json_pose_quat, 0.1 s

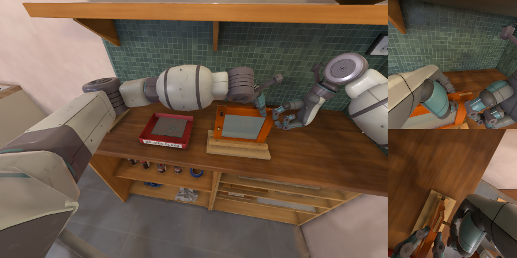R 650 -108 227, -13 81 -58, -1 -58 -81, 0, tips 24 43 133, 27 70 135, 9 56 79. L 690 -61 240, 15 -56 -81, -97 -25 -1, 13, tips 22 -42 152, 30 -75 155, 7 -76 154. Base. Head 22 43. Camera 112 30 605, 68 27 -69, 37 -93 0
{"right": {"position": [0.650, -0.108, 0.227], "rotation": [0.456, -0.888, -0.028, 0.060], "gripper": 0.000, "thumb": [0.024, 0.043, 0.133], "index": [0.027, 0.070, 0.135], "middle": [0.009, 0.056, 0.079]}, "left": {"position": [0.690, -0.061, 0.240], "rotation": [0.183, 0.753, -0.583, 0.244], "gripper": 0.013, "thumb": [0.022, -0.042, 0.152], "index": [0.030, -0.075, 0.155], "middle": [0.007, -0.076, 0.154]}, "base": [0.000, 0.000, 0.000], "head": [0.381, 0.756]}

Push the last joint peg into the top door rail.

{"right": {"position": [0.660, -0.105, 0.228], "rotation": [0.456, -0.888, -0.028, 0.059], "thumb": [0.030, 0.071, 0.116], "index": [0.034, 0.043, 0.116]}, "left": {"position": [0.688, -0.062, 0.233], "rotation": [0.186, 0.753, -0.584, 0.240], "gripper": 0.000, "thumb": [0.028, -0.088, 0.128], "index": [0.029, -0.040, 0.138], "middle": [0.007, -0.057, 0.145]}}
